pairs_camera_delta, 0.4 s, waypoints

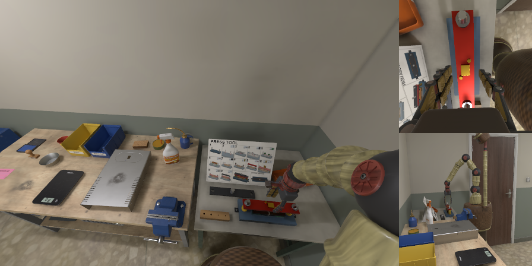R 379 353 732, 0 73 68, -9 68 -73, 64. Base. Camera 1752, 0 -73 -68

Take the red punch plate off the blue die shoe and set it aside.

position x=-1 y=+24 z=+23 | base forward=+0 left=+0 turn_left=+0.0
